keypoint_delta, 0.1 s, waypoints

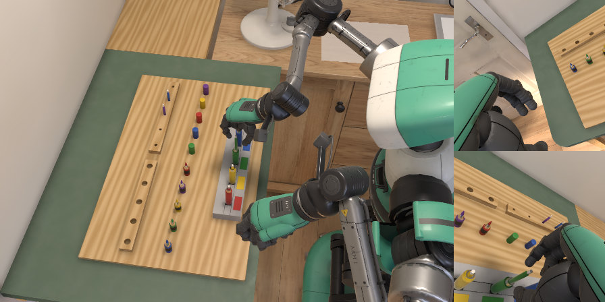R 24 979 777, -5 100 4, -88 -7 47, 16, tips 15 26 124, 15 69 125, 7 44 70, -10 41 62, -22 40 57. L 75 841 443, 1 100 1, 100 -1 -1, 42, tips 15 -18 124, 23 -75 125, 6 -75 125, -10 -40 66, -21 -39 59. Base. Camera 1121, 0 80 60, 100 0 0

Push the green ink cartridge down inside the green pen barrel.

R504508488512501493488499507t500490500i499509500m500500504r500500501l500500503 L500501500t500501500i500500500m500500500r500500500l500500500 B500500500
